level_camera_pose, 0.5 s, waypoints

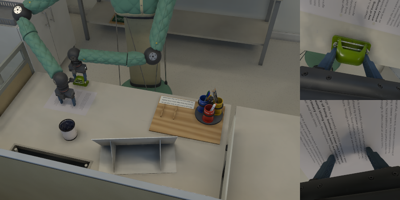R -575 1506 1422, 0 100 0, 97 0 -26, 80. L -520 1481 1626, 0 100 0, -96 0 27, 65. Base. Camera 1519, -2 72 69, 100 3 0
R356877605500600500597500474080 L370870657500600500404500527065 B500500500

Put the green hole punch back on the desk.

R355877605500600500592500461080 L370870656500600500404500527055
